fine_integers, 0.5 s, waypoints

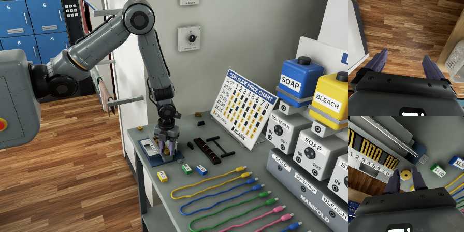R -24 -602 54, 0 0 -100, -67 -74 0, 34. L 579 58 33, 0 0 -100, 0 100 0, 94. Base. Camera -916 -289 786, 80 -31 -51, -37 -93 -1
-2362,-60229,5405,29261,-11346,-6,3419,57866,5833,3275,0,-31416,-7,9400,0,0,0

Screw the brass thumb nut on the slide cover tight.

-2350,-60213,5427,30956,5120,1,3419,57891,5823,3316,-1,-31418,1,9400,-8,11,3
